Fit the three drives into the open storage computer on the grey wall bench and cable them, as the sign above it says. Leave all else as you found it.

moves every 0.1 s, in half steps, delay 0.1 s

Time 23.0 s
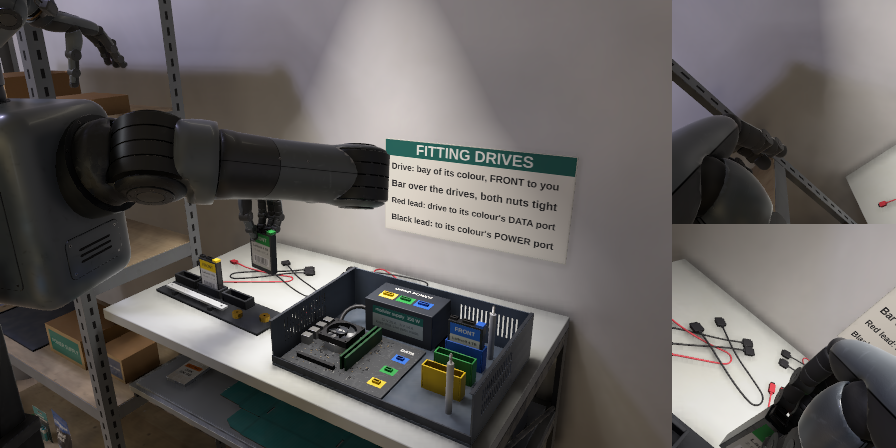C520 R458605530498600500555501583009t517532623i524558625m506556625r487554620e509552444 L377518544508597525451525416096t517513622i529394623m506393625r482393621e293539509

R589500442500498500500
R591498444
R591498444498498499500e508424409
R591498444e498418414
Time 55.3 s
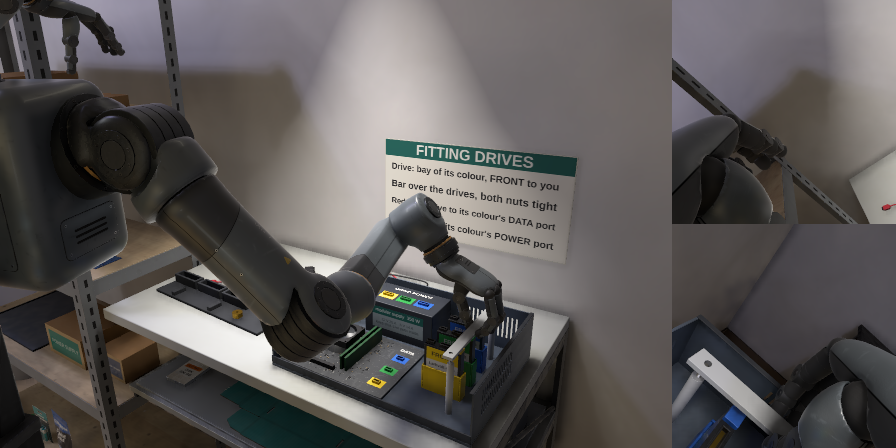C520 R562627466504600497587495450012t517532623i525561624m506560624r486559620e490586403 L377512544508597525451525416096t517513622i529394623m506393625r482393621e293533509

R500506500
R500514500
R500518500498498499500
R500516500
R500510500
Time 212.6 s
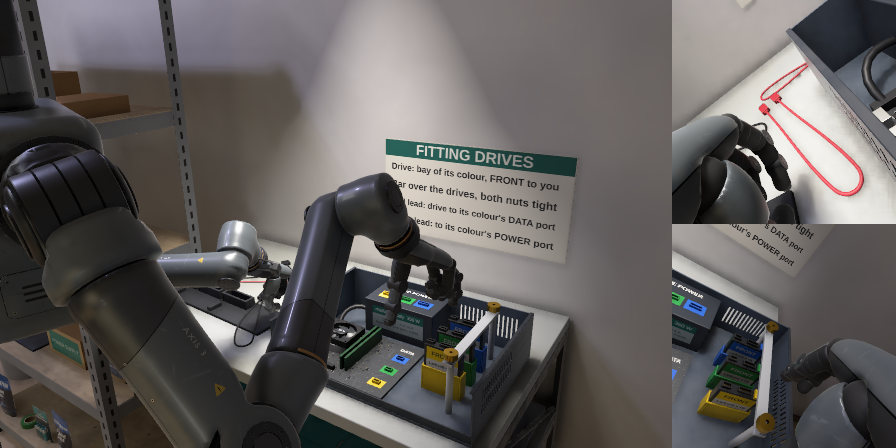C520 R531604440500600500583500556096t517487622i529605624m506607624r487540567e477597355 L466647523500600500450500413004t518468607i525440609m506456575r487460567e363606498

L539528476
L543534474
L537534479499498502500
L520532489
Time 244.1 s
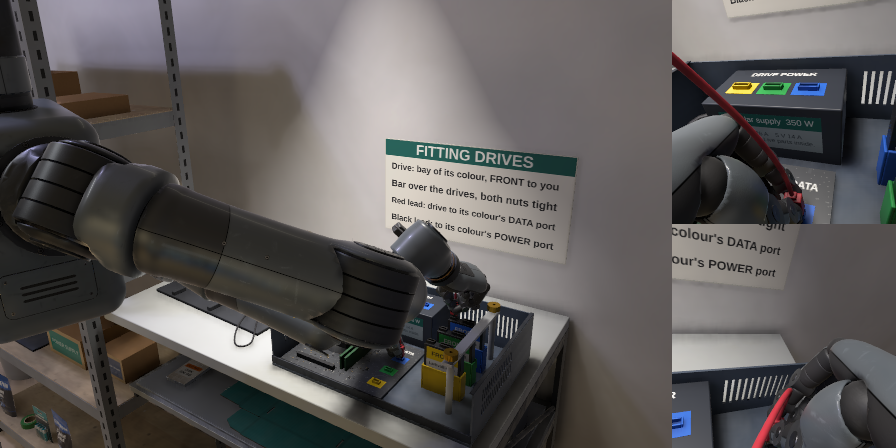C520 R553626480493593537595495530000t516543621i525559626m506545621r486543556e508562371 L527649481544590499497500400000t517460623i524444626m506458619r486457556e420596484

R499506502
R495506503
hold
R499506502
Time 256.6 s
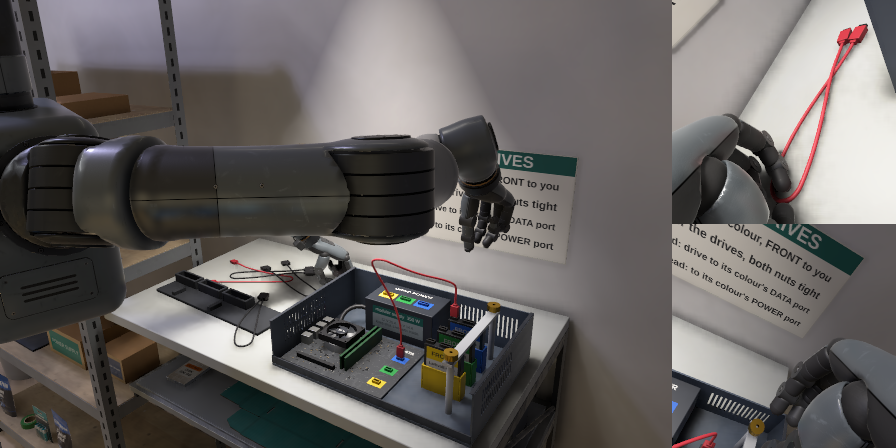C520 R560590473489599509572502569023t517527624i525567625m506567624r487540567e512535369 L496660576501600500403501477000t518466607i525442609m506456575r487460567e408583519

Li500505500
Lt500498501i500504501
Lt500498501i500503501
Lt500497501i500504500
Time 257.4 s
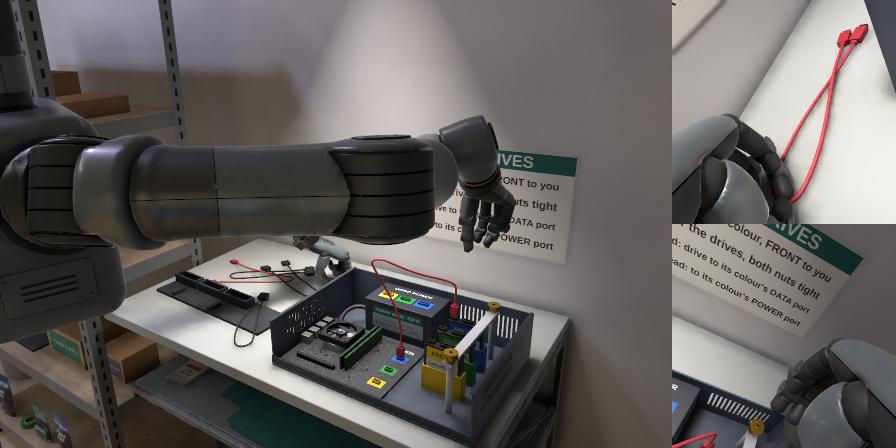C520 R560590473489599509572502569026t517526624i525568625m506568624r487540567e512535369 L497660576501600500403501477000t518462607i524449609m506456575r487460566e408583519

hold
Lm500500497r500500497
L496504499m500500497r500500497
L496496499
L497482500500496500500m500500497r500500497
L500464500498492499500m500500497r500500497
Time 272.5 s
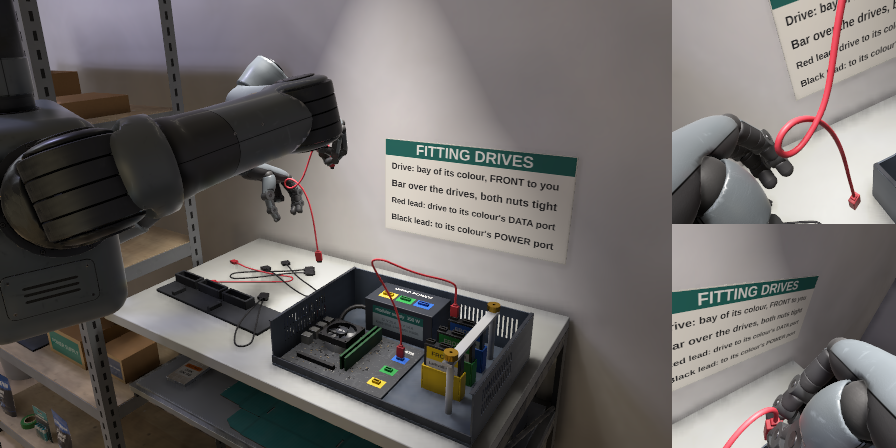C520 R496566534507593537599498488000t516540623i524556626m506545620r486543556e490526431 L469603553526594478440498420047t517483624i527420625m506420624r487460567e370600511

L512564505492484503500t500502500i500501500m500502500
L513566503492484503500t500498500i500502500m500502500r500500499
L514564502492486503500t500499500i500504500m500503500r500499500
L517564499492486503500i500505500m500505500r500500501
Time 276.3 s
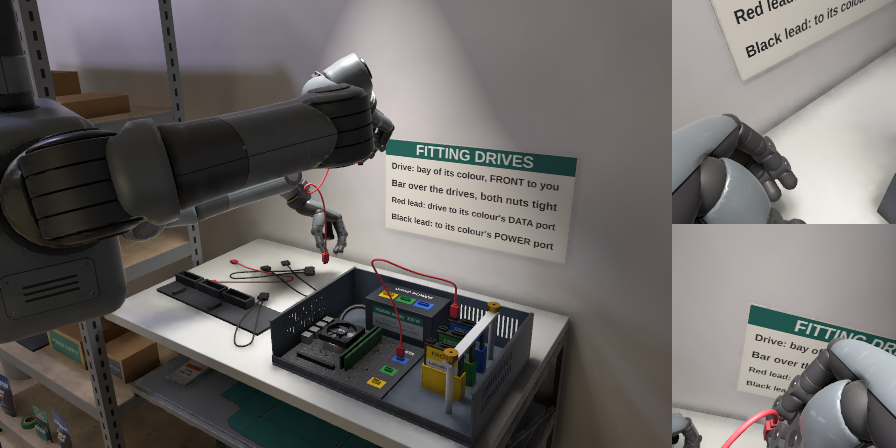C520 R513566541477593530575498566000t516540623i524555626m506544620r486543556e500529419 L495631568513591461420486441026t517475624i525432625m506432624r487460567e397588519

hold
hold
hold
hold
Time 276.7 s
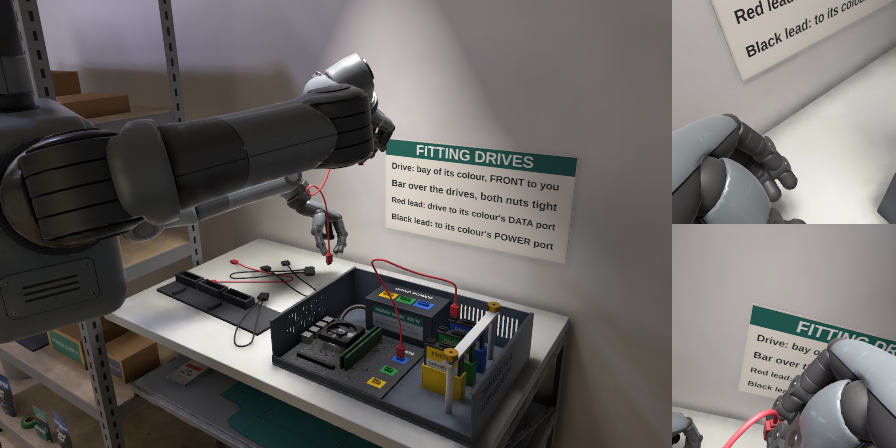C520 R513566541476593529575498567000t516540623i524555626m506544620r486543556e500529419 L495631568513591461421486441026t517475624i525432625m506432624r487460567e397589519

hold
hold
hold
hold
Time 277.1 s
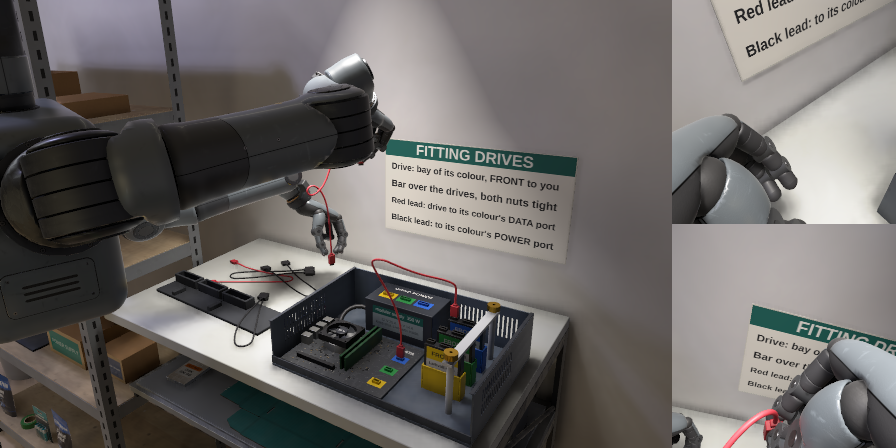C520 R513566541476593529575498567000t516540623i524555626m506544620r486543556e500529419 L495631568513591461421486441026t517475624i525432625m506432624r487460567e397589519

hold
hold
hold
hold
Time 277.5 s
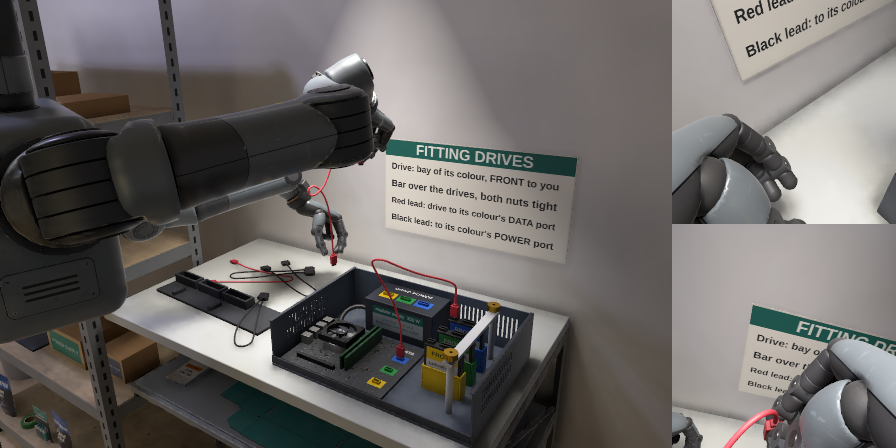C520 R513566541477593529575498567000t516540623i524555626m506544620r486543556e500529419 L495631568513591461421486441026t517475624i525432625m506432624r487460567e397589519

hold
hold
hold
hold
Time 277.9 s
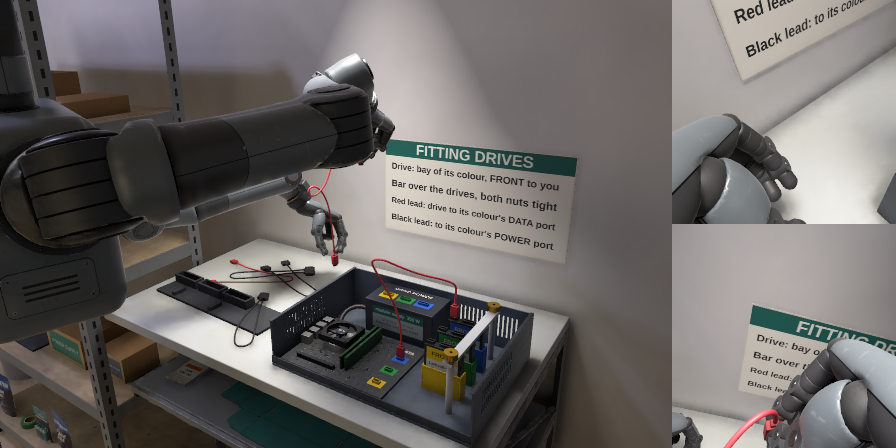C520 R513566541477593529575498567000t516540623i524555626m506544620r486543556e500529419 L495631568513591461421486441026t517475624i525432625m506432624r487460567e397589519

hold
hold
hold
hold
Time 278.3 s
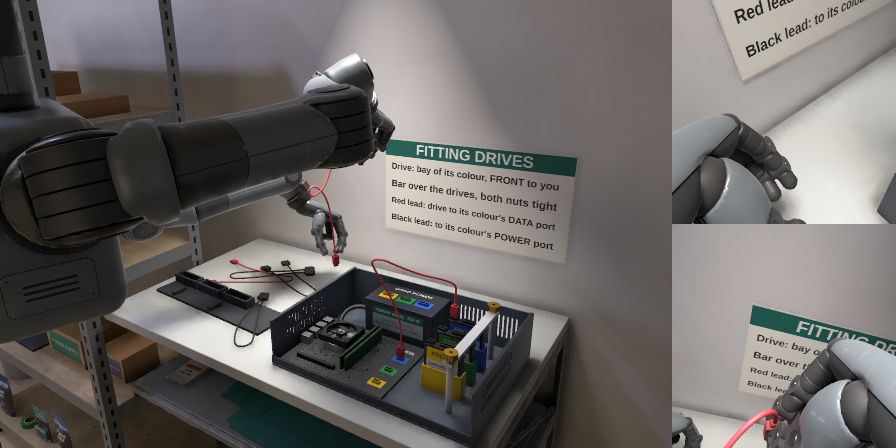C520 R513566541477593529575498567000t516540623i524555626m506544620r486543556e500529419 L495631568513591461421486441026t517475624i525432625m506432624r487460567e397589519

hold
L506496490500514500500
L510492479502530501500
L512490476503538503500
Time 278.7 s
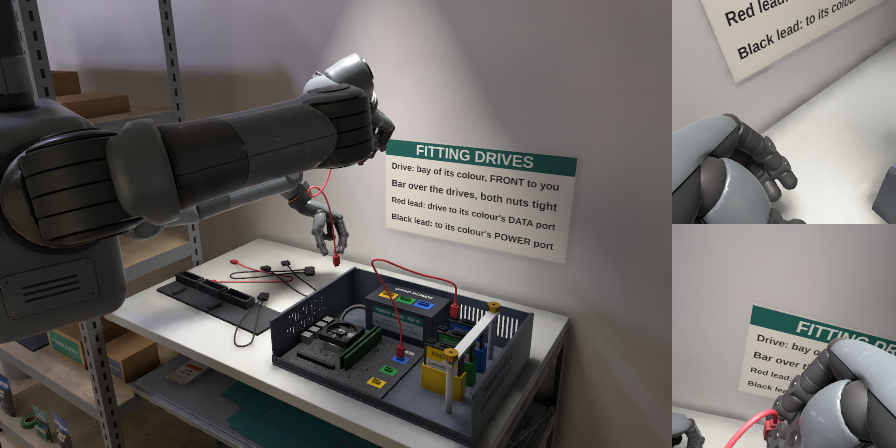C520 R513566541477593529575498567000t516540623i524555626m506544620r486543556e500529419 L495631566510591460417486447026t517475624i525432625m506432624r487460567e397588519

L512490476502538501500
L514488475503538500500
Rt511538479i498465481 L512490474503538500500
L512490474502538501500
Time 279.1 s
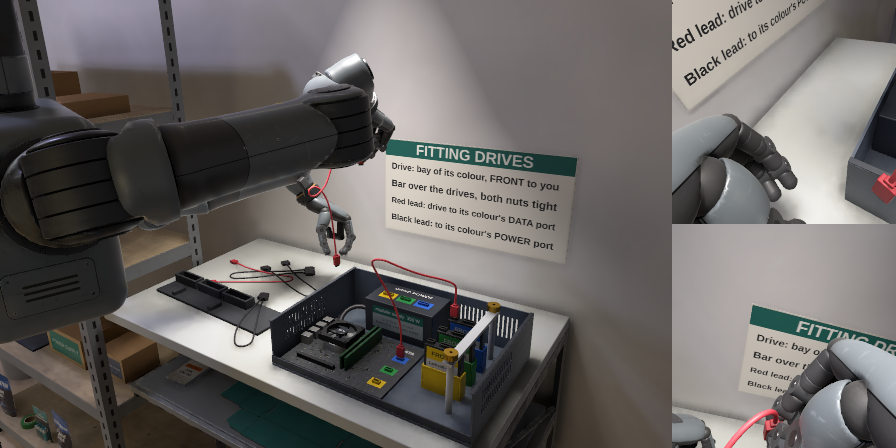C520 R513566541477593529575498567000t516540623i524555626m506544620r486543556e500529419 L498629561498592461405486472026t517475624i525432625m506432624r487460567e403583521

L511490475503538503500
L512490474503538503500
L512490474502536501500
L512490474502536501500
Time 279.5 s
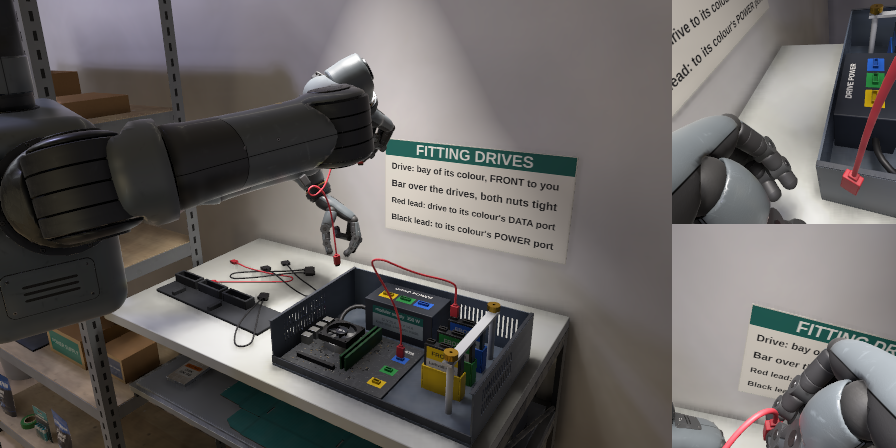C520 R513566541477593529575498567000t517539623i524555626m506544620r486543556e500529419 L500627555486593465401485500026t517475624i525432625m506432624r487460567e410577522

L512490474503538503500
L512490474503538503500
L512490474502538501500
L511490472502538501500
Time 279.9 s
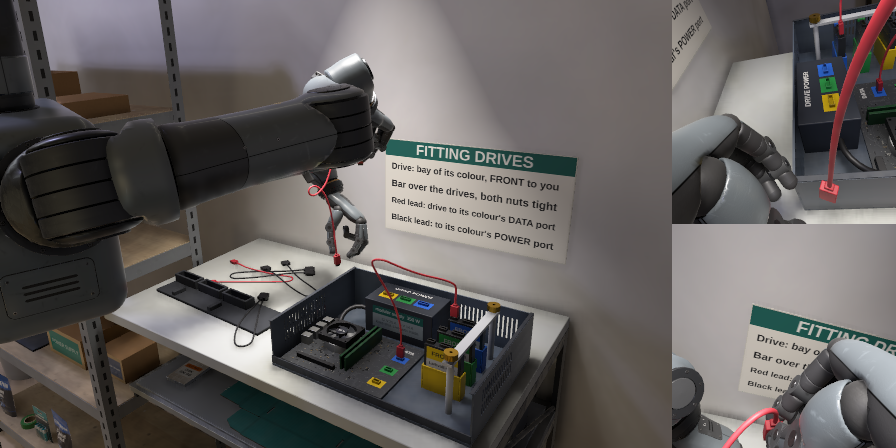C520 R513566541477593529575498567000t517539623i524555626m506544620r486543556e500529419 L502625549475593473406483531026t517475624i525432625m506432624r487460567e422567520

L506490468502536501500
L489496470502524501500
L472500471502512501500
L472500484
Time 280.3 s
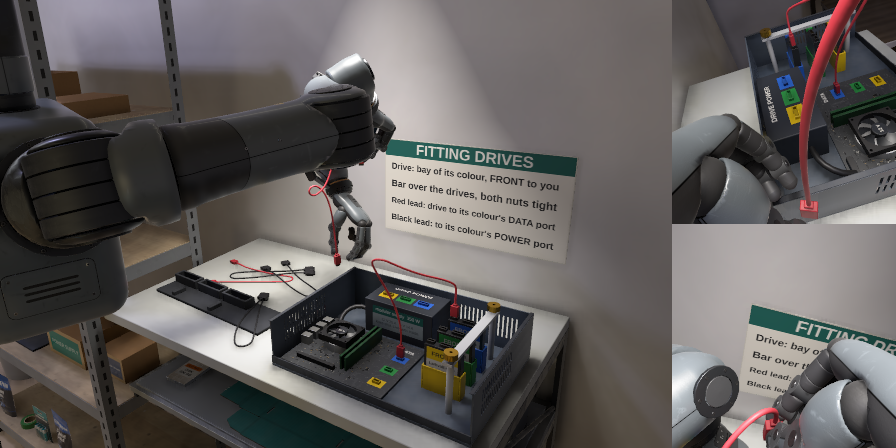C520 R514566540476593529575498566000t517539623i524555626m506544620r486543556e500529419 L501624544470593479414482547026t517475624i525432625m506432624r487460567e425565518

L485498495
hold
L503500497500500500500
hold
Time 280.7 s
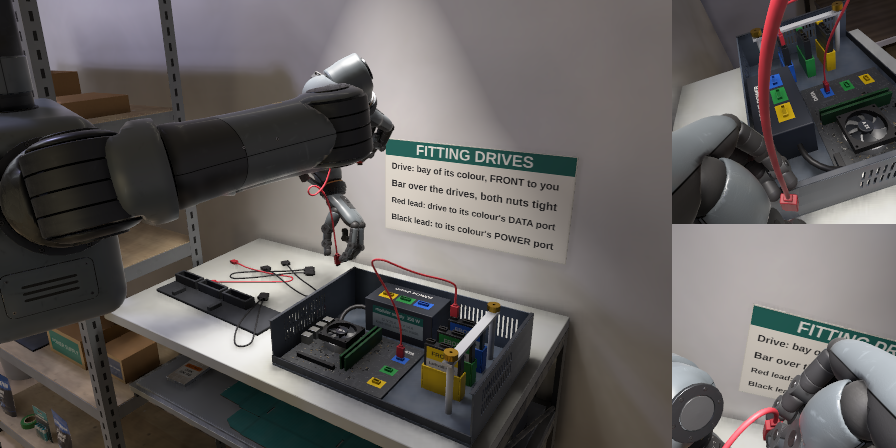C520 R513566541477593529575498567000t517539623i524555626m506544620r486543556e500529419 L498624543469593480414482548026t517475624i525432625m506432624r487460567e419571520

hold
hold
hold
hold
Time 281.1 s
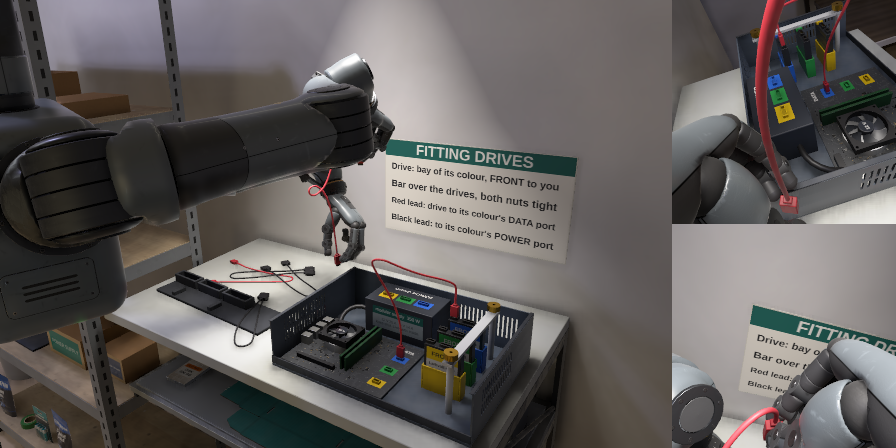C520 R513566541477593529575498567000t517539623i524555626m506544620r486543556e500529419 L498624542470593480414482548026t517475624i525432625m506432624r487460567e419572520

hold
hold
L506502500502502501500t500495500i500505500m500505500
Rt510537480 L510502501502502504500
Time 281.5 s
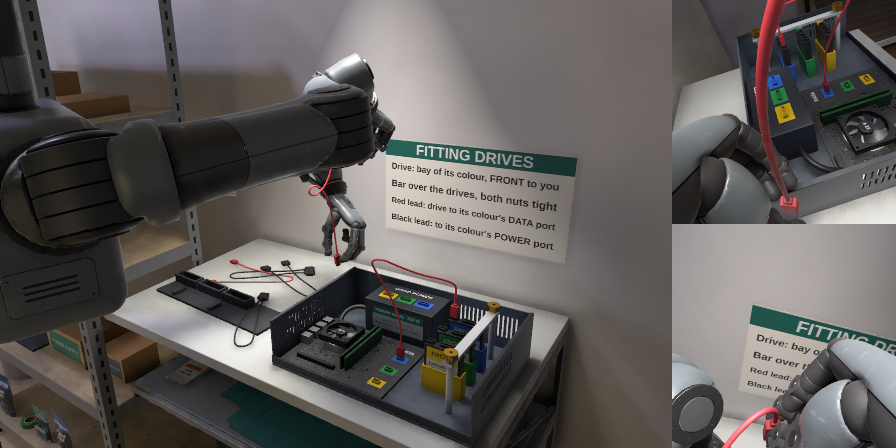C520 R513566541476593529575498567000t517539623i524555626m506544620r486543556e500529419 L499624542469593480414482548026t517475624i525432625m506432624r487460567e419572520

L508500499i500505500m500505500
Lt500496500i500505500m500505500
Lt500496500i500505500m500505500
Lt500496500i499505500m500505500
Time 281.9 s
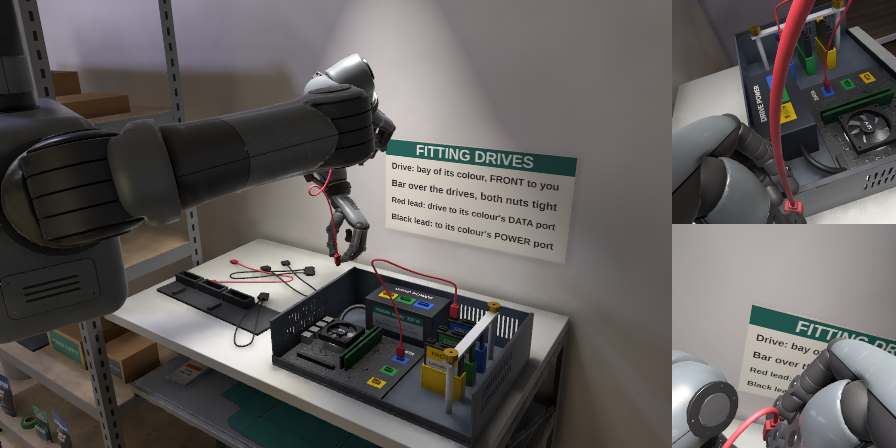C520 R514566541476593529575498567000t517539623i524555626m506544620r486543556e500529419 L500624542468593481415480548014t517469624i525439625m506439625r487460567e422569518

Lt500496500i499506500m500505500
Lt500496500i499506500m500505500
Lt500495500i499506500m500505500
Lt500498499i500502499m500501499
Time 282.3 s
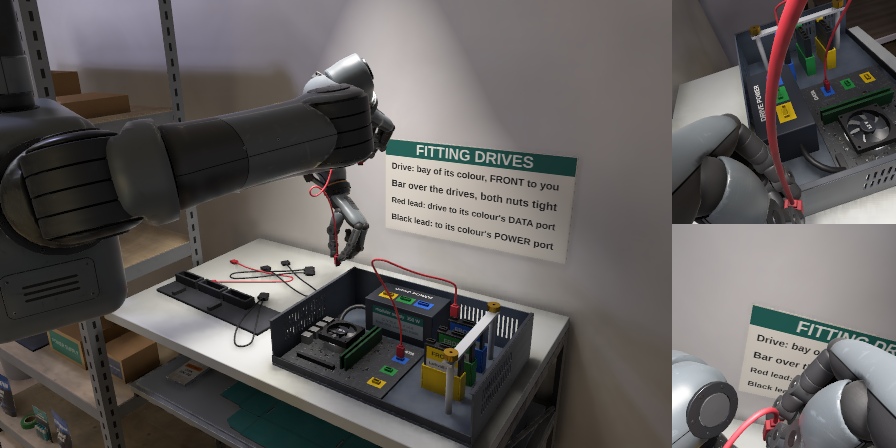C520 R513566541477593529575498567000t517539623i524555626m506544620r486543556e500529419 L500624542468593481415480548005t517466624i524444626m506445625r487460567e422569519

Lt502483494i499510496m500506496r500500498
Lt504468484i499517491m500513491r500500497
Lt506459476i498523488m500517489
Lt507463478i498525487m500513493r500500497
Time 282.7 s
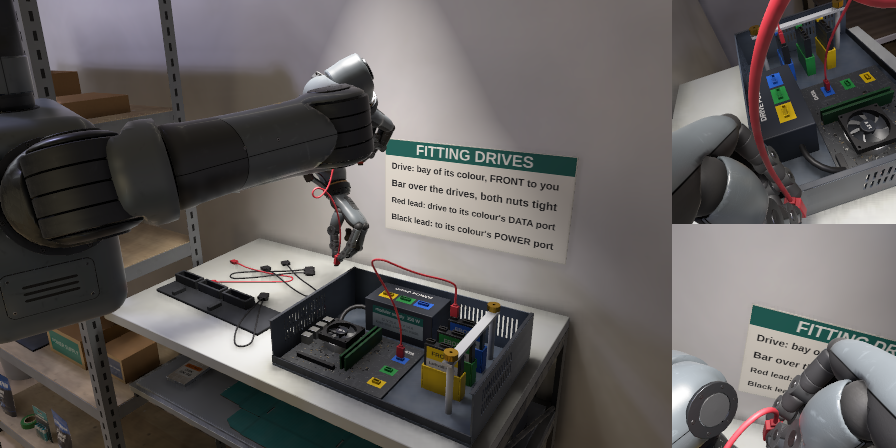C520 R513566541477593529575498567000t517539623i524555626m506544620r486543556e500529419 L500624542468593481415480548000t516460622i524443625m506452620r487460565e422569519

Lt507466481i498527487m500511494r500500497
Li498528486r500500497
R505500497 L498500499500496500500t508466480m500511493r500500497
R519504493500502500500 L495498496501486498500t508465480i498529486m500512493r500500497
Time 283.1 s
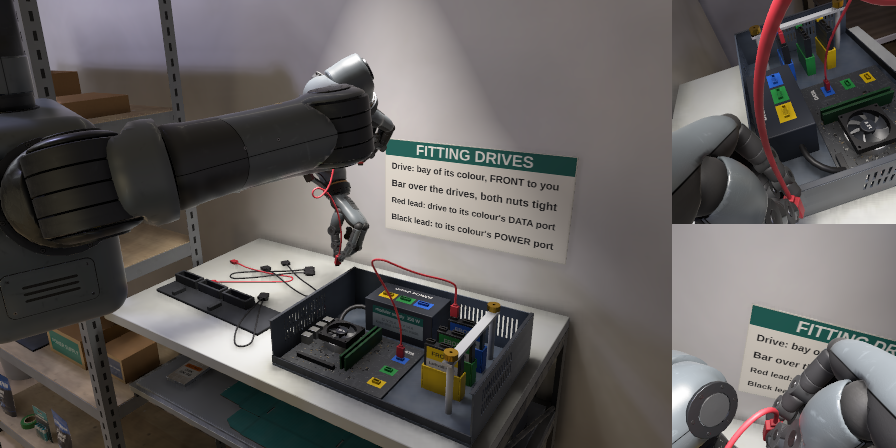C520 R513566541477593529575498567000t517539623i524555626m506544620r486543556e500529419 L500624542468593481415480548000t516459622i524443625m506454620r487459561e422569519

R535510488500504500500 L494494495503472497500
R548514481500504500500 L491492492502460494500r500499497
R555516476500506500500 L488490490501454493500t507463478i498528487
R558518476500506500500 L488490490501452493500e438560486
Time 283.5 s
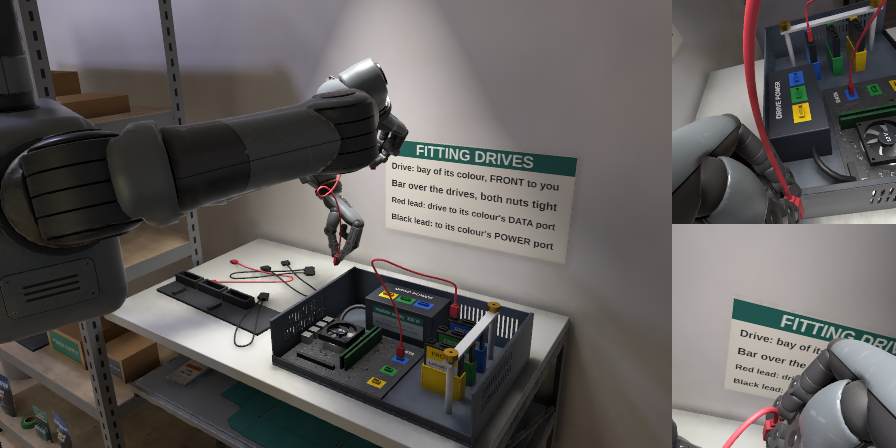C520 R522568537477593530576498565000t517539623i524555626m506544620r486543556e502530417 L499623541476594476405482527000t516459622i524443626m506455620r487459558e412578520

R555518476501506498500 L489490488502452494500m500512493r500499499
R556518475501506498500 L489492488502452494500
R552516474500506500500 L491490487501454493500
R549516474500506500500e509502484 L491490487500454494500e475524486
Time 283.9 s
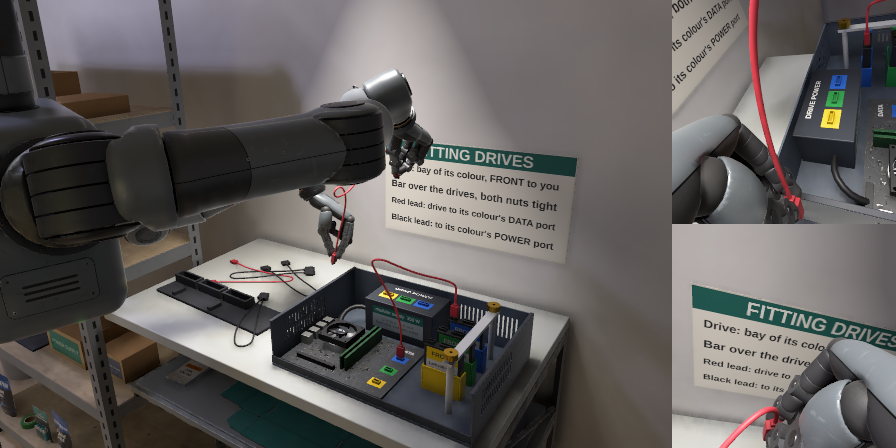C520 R534572532479593531579497561000t517539623i524555626m506544619r486543556e504533413 L497621539490595471401487491000t516458622i524443626m506455621r487458557e400590516

R548516472500506500500 L491490487501456496500e467534471
R546516471500506500500 L489490485502456494500
R542518470500506500500 L490490484502458494500
R540514469500506500500 L493488486501458496500
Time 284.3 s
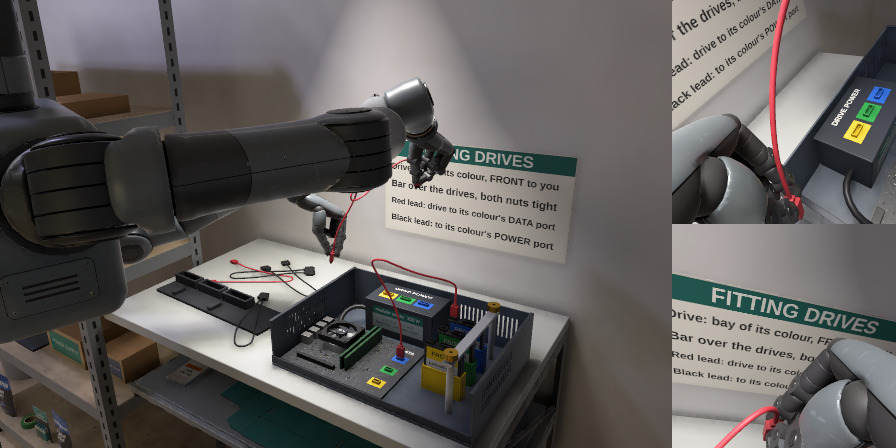C520 R544576526480593532582498558000t517539623i524555626m506544619r486543556e506535410 L495618536505596471409492459000t516458622i524443626m506455621r486458557e392598510

R536516468500506500500 L493490483501460496500
R532514466500508500500 L493488483501462496500
R526516464500508500500e512502471 L493486483501464496500
R523514461500506500500e513496466 L496486483501466496500
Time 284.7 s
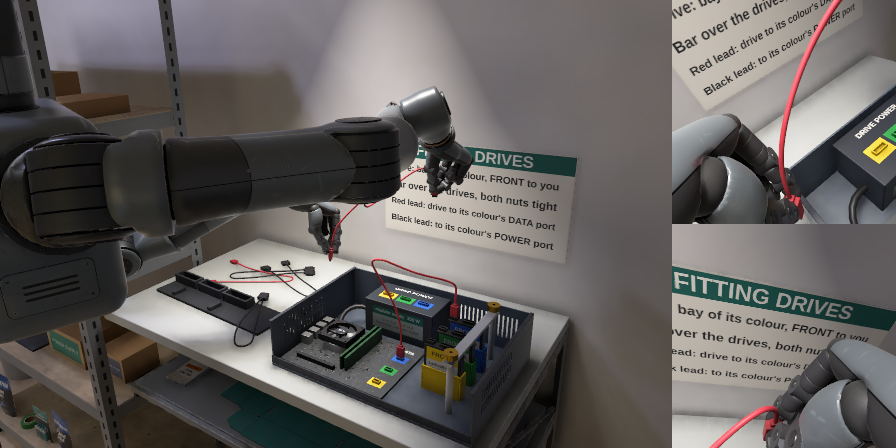C520 R551579519482593533585498553000t517539623i524555626m506544619r486543556e508536405 L494616533516595475425495434000t516458622i524443626m506455621r486458557e388603503

R518514460500506500500e513502466 L497486482501466496500
R514514459500508500500e511506462 L497486482501468496500
R510514458500508500500 L499486480503470497500
R507514458500506500500 L501488477501472498500
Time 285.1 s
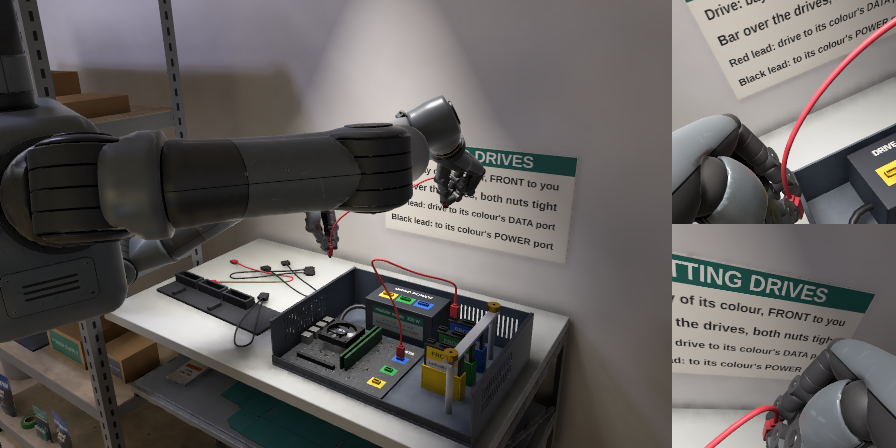C520 R555583510484593534587498549000t517539623i524555626m506544619r486543556e510537397 L494612529525595481443498418000t516458622i524443626m506455621r486458557e388606497

R505514457500506500500 L502486476501474496500
R503514457500508500500 L505486476501474496500e508502497
R501514456500508500500 L508490472501476498500e509498508
R497516458500506500500 L509490471501478498500e513496503
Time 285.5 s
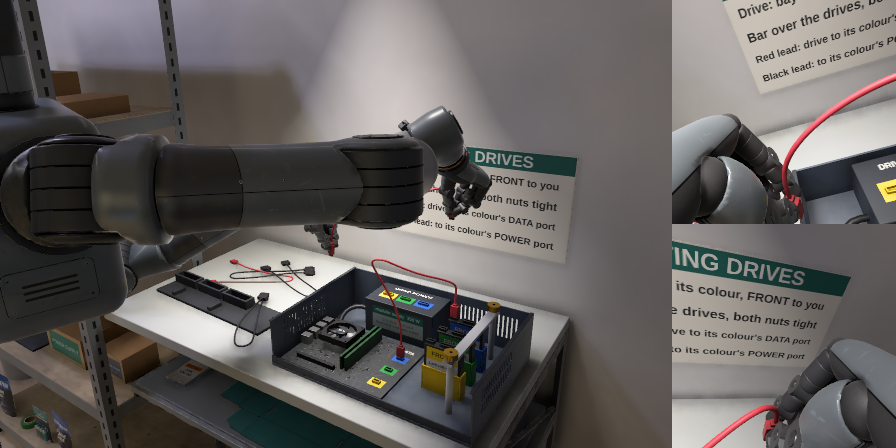C520 R556586501486593535590497544000t517539623i524555626m506544619r486543556e512538388 L495610524531594487461500408000t516458622i524443626m506455621r486458557e390607493

R497516458499506502500 L510494467500480497500e514494502
R494518458499506502500t509537480i497465481 L514496462500482497500e517494504
R493518459500506500500 L518496460501482498500e524494500
R493520459500506500500 L521498457501484498500e527492499
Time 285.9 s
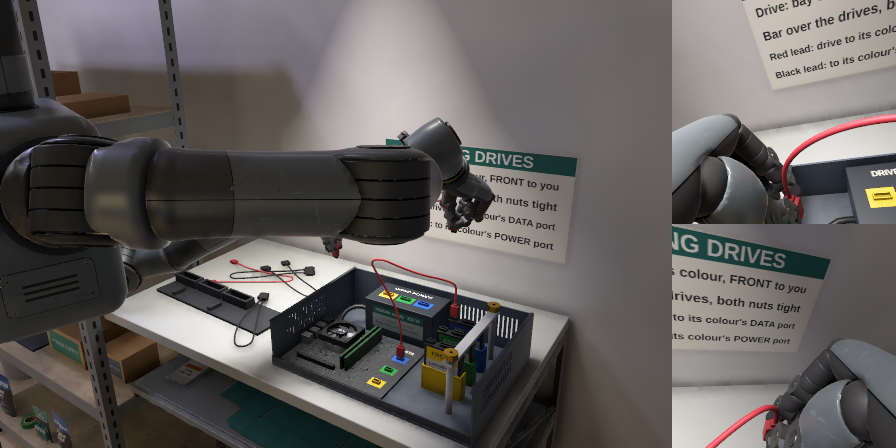C520 R555590491488593535592497539000t516539623i524555626m506544619r486543556e512539377 L498608516534594493477501403000t516458622i524443626m506455621r486458557e395605494

R494520461500506500500 L525502453501486498500e528488508
R494522464 L526508451498486499500e529484515
R492522467500504500500 L528510450498488499500e532484509
R491524468499504502500 L529512448500490500500e536484504
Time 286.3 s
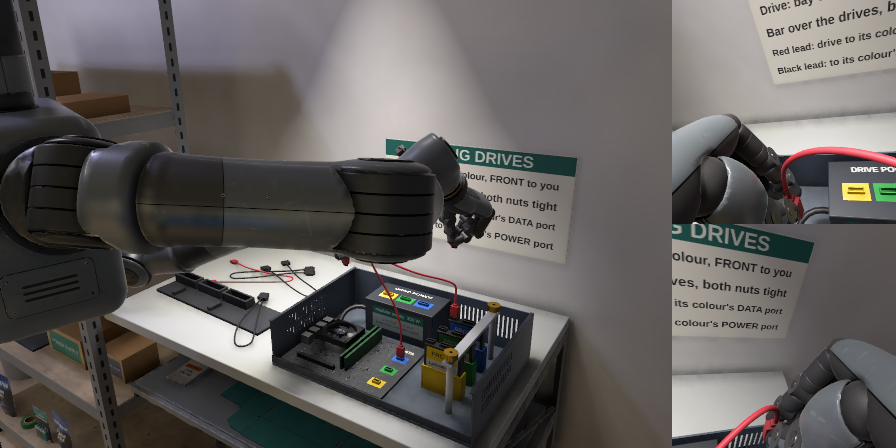C520 R553594484489593536593497536000t516539623i524555626m506544619r486543556e512540371 L503609507536593497486502401000t516458622i524443626m506455621r486458557e400603495

R492526469499504502500 L531514445501490498500e538488493
R492526472500504500500 L531518445500490497500e537492479
R491526474 L531520445498492499500
R491526477502502501500 L529522448500494500500
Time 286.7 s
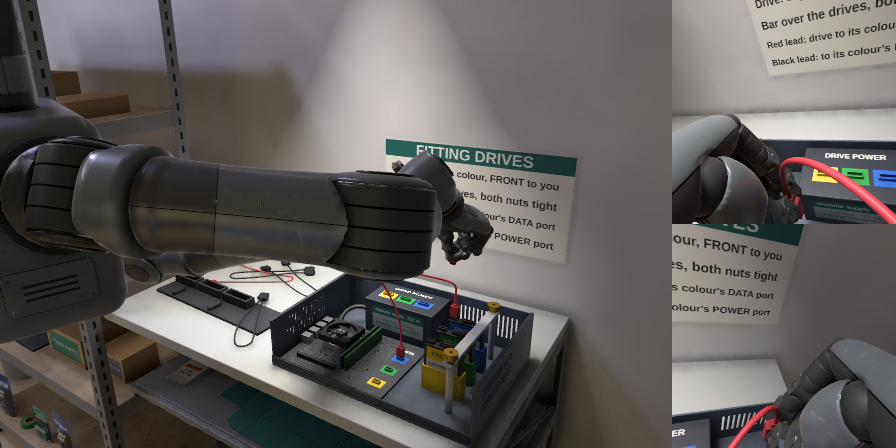C520 R551599478490593536594498533000t516539623i524555626m506544619r486543556e511542365 L509613495537593500494502400000t516458622i524443626m506455621r486458557e407601494

R493526478502504501500 L529524451500494500500
R492526482 L528530453
R493528483 L525532456500496497500
R495528488498502499500 L520534462
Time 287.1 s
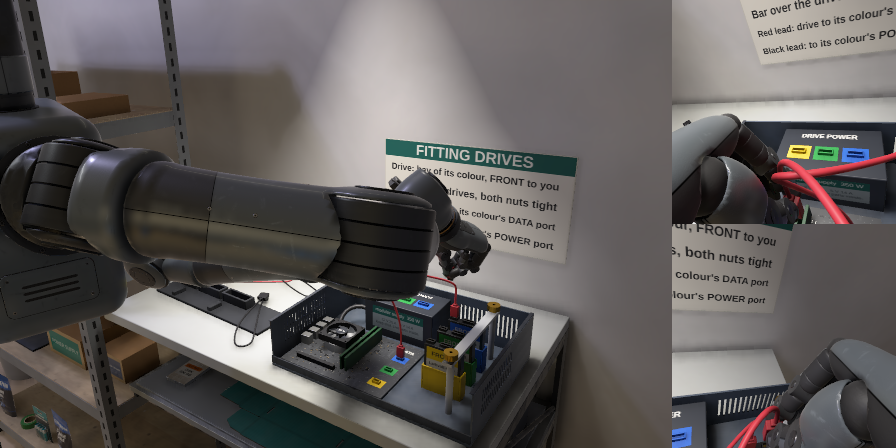C520 R550605473490592537595498531000t516539623i524555626m506544619r486543556e510545361 L515619484537593501498502400000t516458622i524443626m506455621r486458557e414600486

R494528489 L517536465500498500500e514494483
R492528493 L515538471500498500500e517490496
R495530496 L511540475e511490502
R496528499 L507542480e507494501
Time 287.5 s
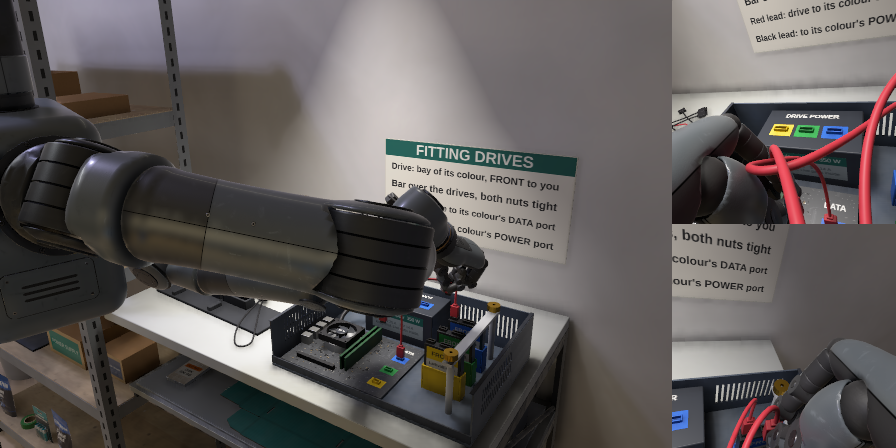C520 R549611471491593536595497531000t516539623i524555626m506544619r486543556e509548359 L519627477538593502500503400000t516458622i524443626m506455621r486458557e417598482

R496528499 L504544483e506496502
R496528502 L502546486e506496505
R497528503 L502544489
R497526503e501508508 L499540492
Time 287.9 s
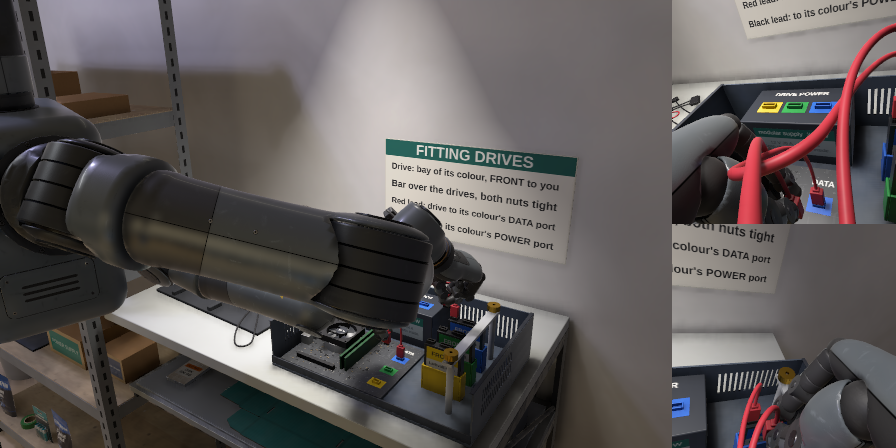C520 R548617471491593536595497531000t516539623i524555626m506544619r486543556e509551360 L520636473538593502500503400000t516458622i524443626m506455621r486458557e419597483

R497522503 L499534492e503498503
R497514503 L500526494e506494511
R497510500 L498516499500502500500e505494510
hold
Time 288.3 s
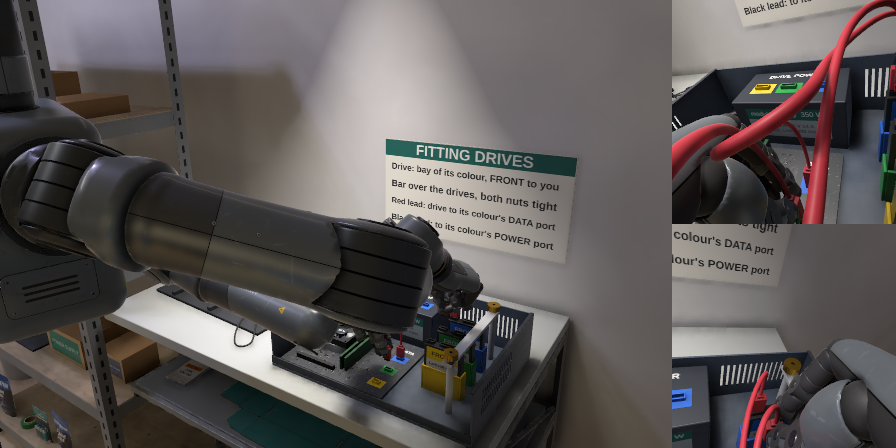C520 R547622472491593536595497531000t516539623i524555626m506544619r486543556e509553361 L520643472538593502499502400000t516458621i524443626m506455621r486458557e420597483

R500500500
L500500500
hold
hold
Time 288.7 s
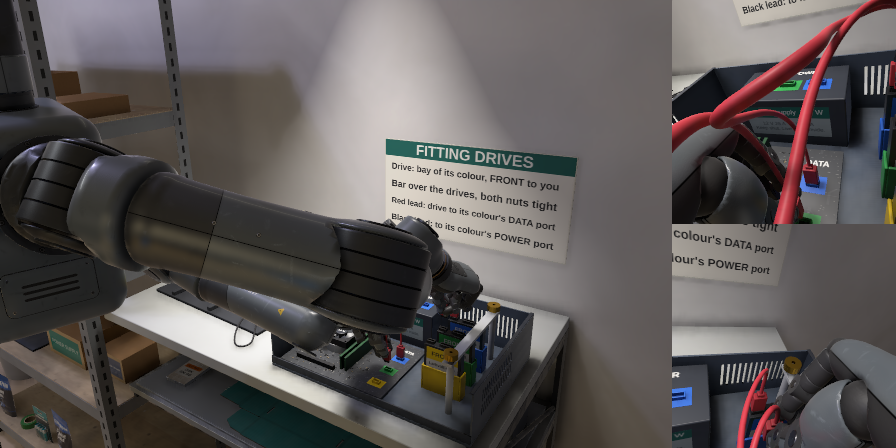C520 R547622472491593536595497531000t516539623i524555626m506544619r486543556e508553362 L520644472538593502499502400000t516458621i524443626m506455621r486458557e420596483

hold
hold
hold
hold
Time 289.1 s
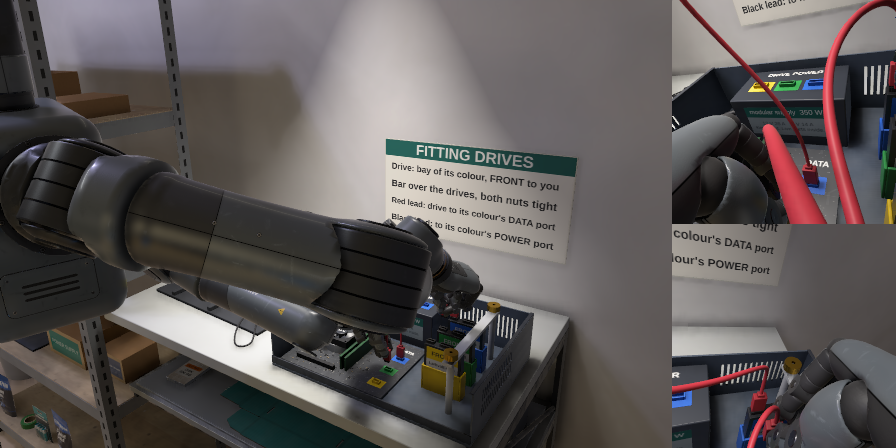C520 R547622472491593536595497531000t516539623i524555626m506544619r486543556e508553362 L520644472538593502499502400000t516458621i524443626m506455621r486458557e420596483

hold
hold
hold
hold
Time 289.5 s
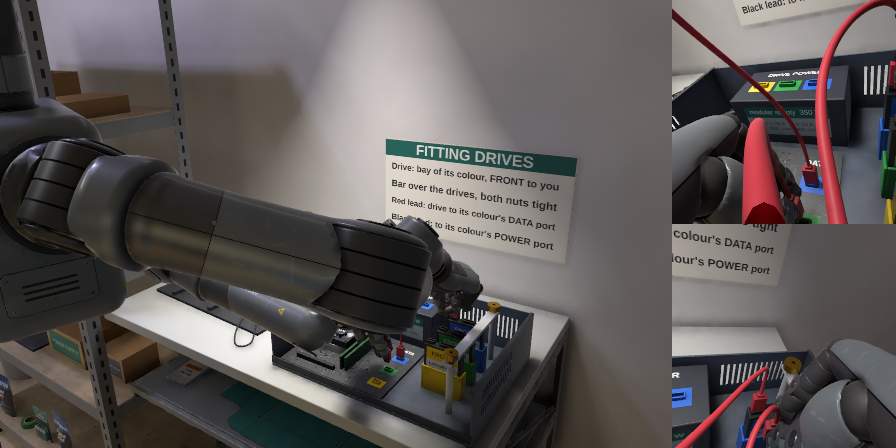C520 R547622472491593536595497531000t516539623i524555626m506544619r486543556e508553362 L520644472538593502499502400000t516458621i524443626m506455621r486458557e420596483

hold
hold
hold
hold
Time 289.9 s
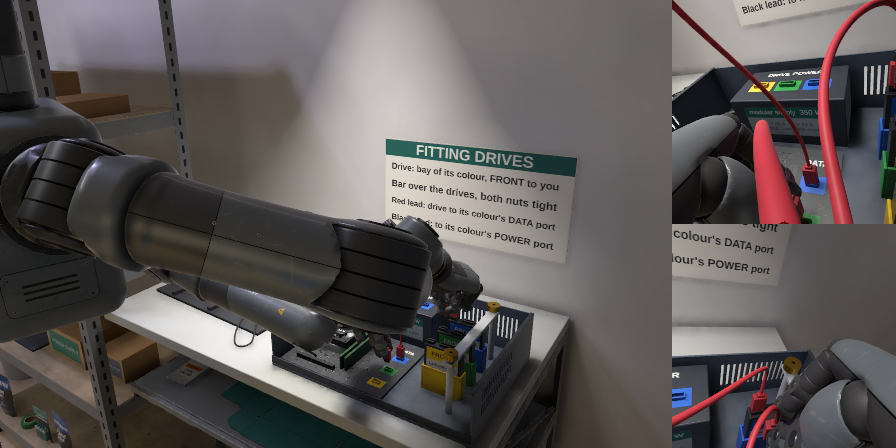C520 R547622472491593536595497531000t516539623i524555626m506544619r486543556e508553361 L520644472538593502499502400000t516458621i524443626m506455621r486458557e420596483

hold
hold
hold
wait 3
R501506498499492504500 L503508497503500503500
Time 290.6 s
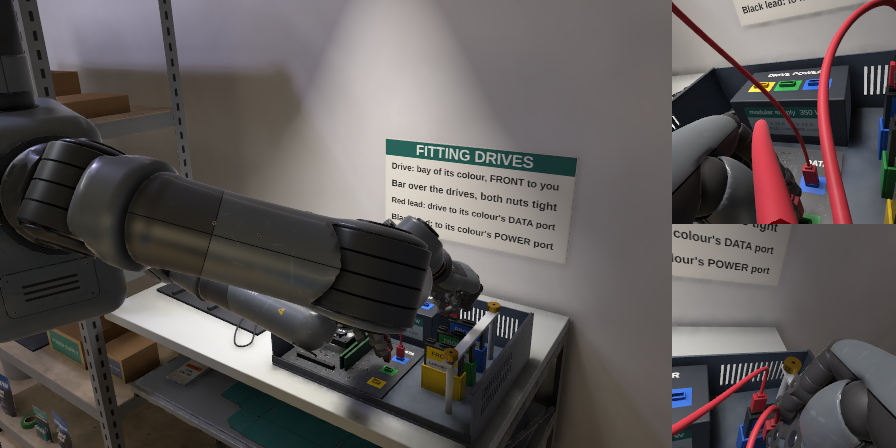C520 R547622472491593536595497531000t516539623i524555626m506544619r486543556e508553361 L520644472538593502499502400000t516458621i524443626m506455621r486458557e420596483

R503514497498484509500 L505518497505500504500e517490496
R503518497496482510500 L504518495e514488502
R503518497496484507500 L501514498502500501500e508492507
R501514498499490504500 L497514500
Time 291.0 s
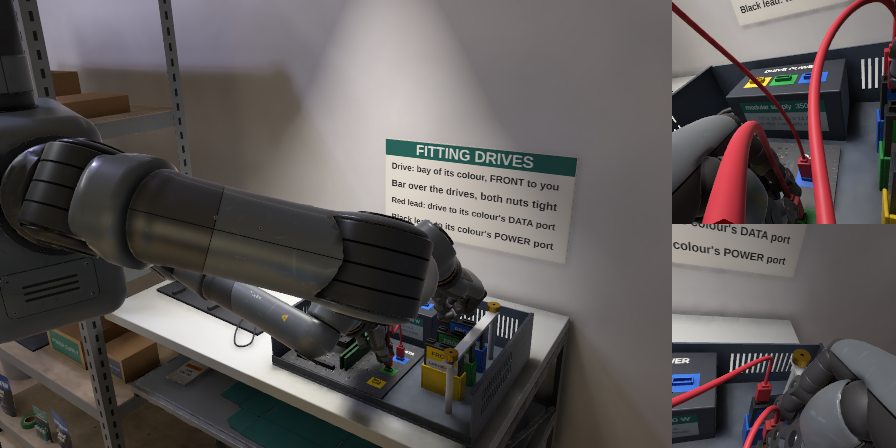C520 R548625471482593533591503540000t516539623i524555626m506544619r486543556e509551362 L521647471536593504499505400000t516458621i524443626m506455621r486458557e422595483

R498514499499496502500 L496516502
R498514499
R498518499
R498516499
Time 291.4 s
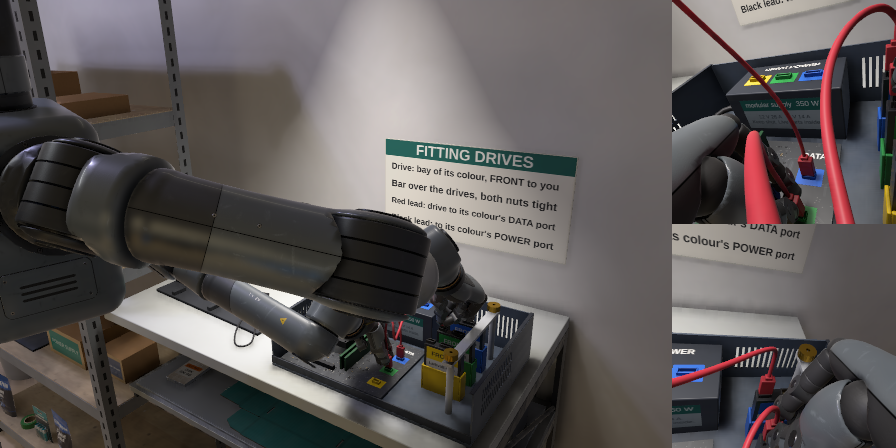C520 R547627471480593532590504543000t516539623i524555626m506543619r486543556e509551363 L520648472537593505499505400000t516458621i524442626m506455621r486458557e422594483

hold
hold
hold
R500508500
R502504501
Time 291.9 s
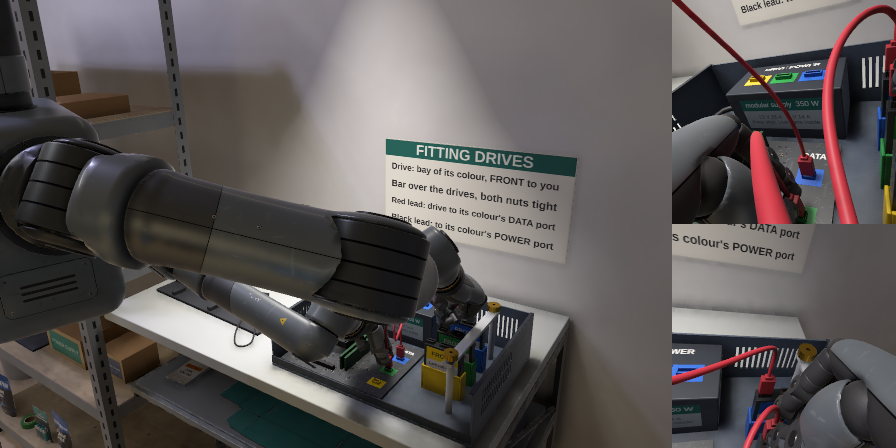C520 R547627471480592533590504543000t516539623i524555626m506544619r486543556e509552363 L520648472537593505499505400000t516458621i524442626m506455621r486458557e422594483

R503502500
R504504498
hold
hold
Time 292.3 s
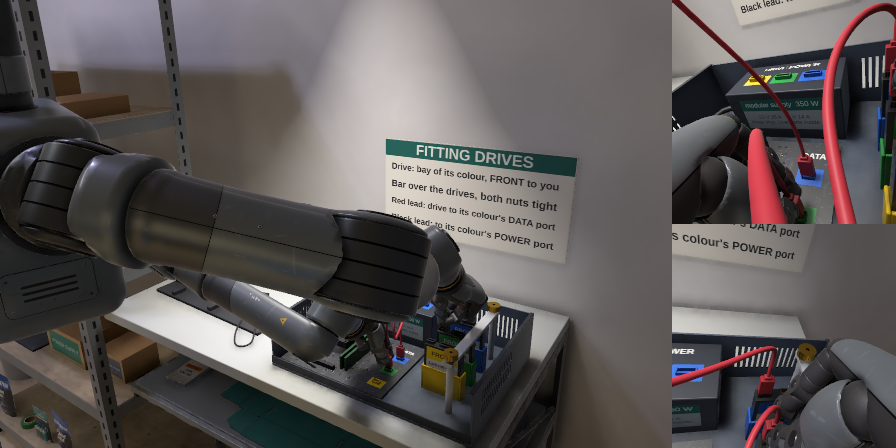C520 R548627471480593532590504543000t516539623i524555626m506543619r486543556e509551363 L520648472537593505499505400000t516458621i524442626m506455621r486458557e422594483

R499504502
R495504503
R495504503
R497504503
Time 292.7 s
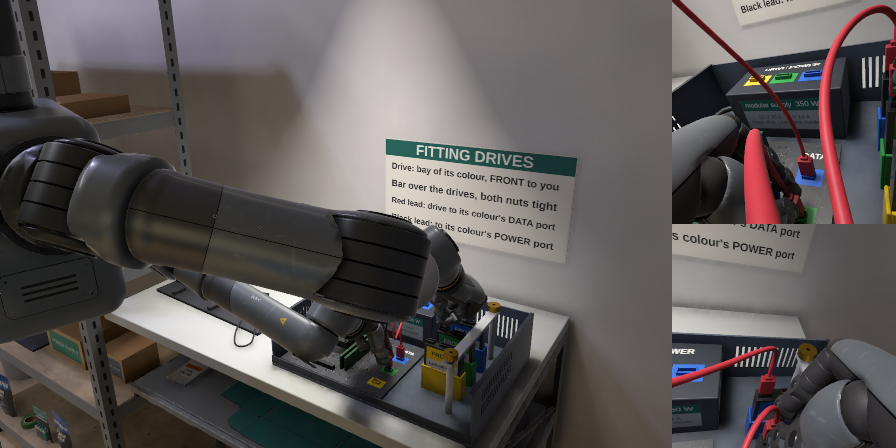C520 R547627471480593532590504543000t516539623i524555626m506543619r486543556e509552363 L520648472537593505499505400000t516458621i524442626m506455621r486458557e422594483

R499504502
R501506498
R501510498
R500514500
